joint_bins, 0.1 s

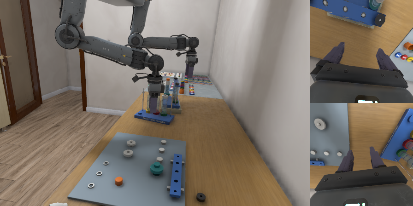R joints -17 8 -28 100 6 -82 -7, 277 -118 127, -1 0 -100, -50 87 0, 48. L joints -14 -6 25 112 3 -97 -4, 310 385 222, 0 0 -100, -42 91 0, 94. Torso joints 710. Base. Camera 611 -888 428, -37 88 -31, 91 41 6

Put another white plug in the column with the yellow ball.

124 126 143 127 123 133 122 130 128 128 128 128 128 128 128 255 128 128 128 128
